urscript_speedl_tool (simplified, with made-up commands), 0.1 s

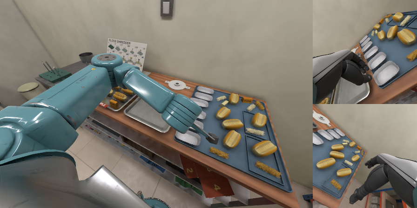R 460 223 97, 0 100 0, 52 0 85, 96, tips 15 -12 123, 21 106 124, 4 106 125. L 117 366 253, 2 100 6, -43 6 -90, 15, tips 15 -32 124, 21 -62 125, 4 -62 125. Base. Head 32 44. Camera 494, 0 69 72, 100 0 0

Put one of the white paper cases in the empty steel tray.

right: speedl(in_tool([0.000, 0.000, 0.000, 0.00, 0.00, 0.00]), a=5)
right: rq_move(0)
right: set_thumb([0.000, 0.000, 0.000])
right: set_index([0.000, 0.000, 0.000])
right: set_middle([0.000, 0.000, 0.000])
left: speedl(in_tool([0.012, 0.042, 0.133, 0.00, 0.00, 0.00]), a=5)
left: rq_move(217)
left: set_thumb([0.000, 0.000, 0.000])
left: set_index([0.000, 0.000, 0.000])
left: set_middle([0.000, 0.000, 0.000])
set_base([0.000, 0.000, 0.00])
set_head([0.00, 0.00])
